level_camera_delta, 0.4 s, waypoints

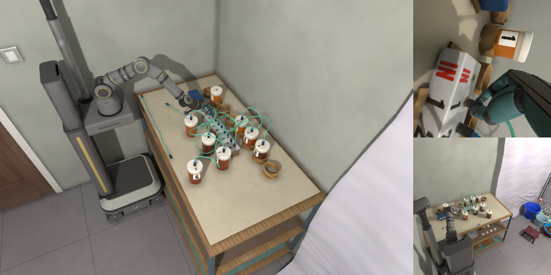R 41 1116 1252, 68 65 -33, 41 3 91, 0, tips 13 32 104, 13 51 106, 6 38 52. Base. Camera 1187, 0 73 68, 100 0 0

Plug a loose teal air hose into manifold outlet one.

R499509498500500501500t507532482i508466480m500500500 B500500500
